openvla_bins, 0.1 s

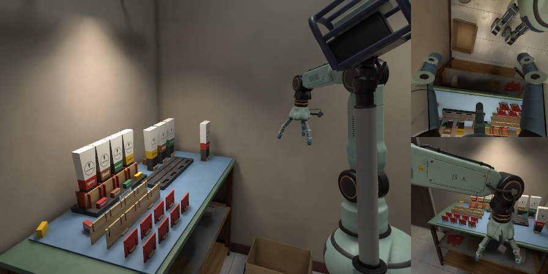R 433 1 1296, -1 96 29, -63 22 -75, 142, tips 0 -82 147, 71 41 147, -71 41 147. Base. Camera 693, 1 -96 -29

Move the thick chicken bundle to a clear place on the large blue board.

128 121 125 128 128 128 255 128 128 128 128 128 128 128 128 128 128 128 128
